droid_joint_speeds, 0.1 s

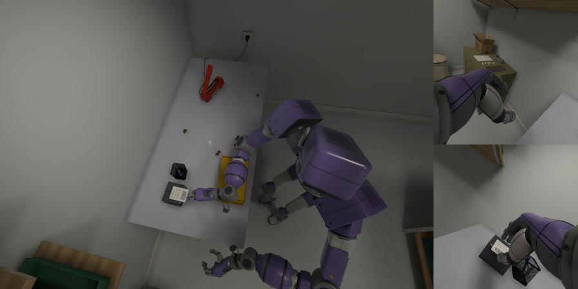R joints 51 19 -56 96 -36 -79 78, 583 -101 891, 53 -21 -82, 77 -29 57, 32, tips 15 23 124, 24 70 125, 6 71 125, -10 40 66. L joints 56 50 -60 97 2 -38 129, 597 190 877, 49 -59 -64, -77 -63 0, 46, tips 15 -16 124, 24 -77 125, 6 -77 125, -10 -40 66. Torso joints 467. Base. Camera 459 179 1972, -8 -46 -89, -94 32 -8

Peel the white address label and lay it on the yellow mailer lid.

[0.04, -0.18, 0.11, -0.76, -0.20, 0.16, 0.42, 0.66, 0.000, 0.000, 0.000, 0.000, 0.000, 0.000, 0.000, 0.000, 0.000, 0.000, 0.000, 0.000, 0.00, 0.00, 0.00, 0.00, 0.00, 0.00, 0.00, 0.52, 0.000, 0.000, 0.000, 0.000, 0.000, 0.000, 0.000, 0.000, 0.000, 0.000, 0.000, 0.000, 0.000, 0.000, 0.000, 0.00]
